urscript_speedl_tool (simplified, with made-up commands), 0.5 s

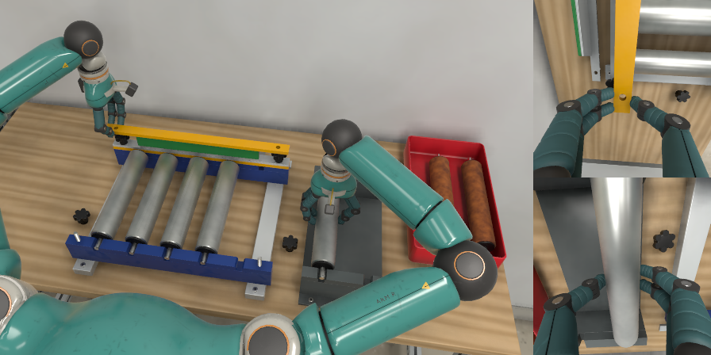R 138 842 641, -1 100 1, -99 -1 16, 41, tips 0 -29 145, 12 29 146, -12 29 147. L -351 766 845, 1 100 4, -16 4 -99, 18, tips 0 18 145, 12 -17 147, -12 -17 146. Base. Camera 920, 1 74 67, 100 -1 0

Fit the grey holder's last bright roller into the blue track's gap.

right: speedl(in_tool([0.045, 0.098, -0.116, 0.00, 0.00, 0.00]), a=5)
right: rq_move(201)
right: set_thumb([0.000, 0.000, 0.000])
right: set_index([0.000, 0.000, 0.000])
right: set_middle([0.000, 0.000, 0.000])
left: speedl(in_tool([0.000, 0.000, 0.000, 0.00, 0.00, 0.00]), a=5)
left: rq_move(248)
left: set_thumb([0.000, 0.000, 0.000])
left: set_index([0.000, 0.000, 0.000])
left: set_middle([0.000, 0.000, 0.000])
set_base([0.000, 0.000, 0.000])
